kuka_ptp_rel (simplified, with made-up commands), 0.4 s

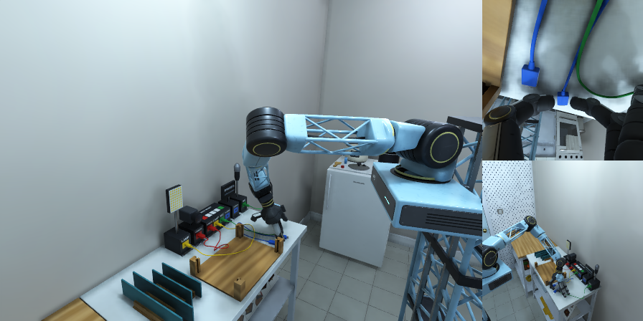R joints -25 83 -49 108 64 49 17, 502 -188 14, -39 -13 -91, 20 -98 5, 25, tips 0 -25 158, 30 125 157, 0 23 160, -30 119 162. Torso joints 759. Camera 382 921 710, 27 -92 -28, -96 -29 1

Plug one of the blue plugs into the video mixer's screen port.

PTP_REL {A1 0.20, A2 0.42, A3 0.44, A4 -0.35, A5 0.23, A6 -0.33, A7 0.11}
GRIP(25.0)
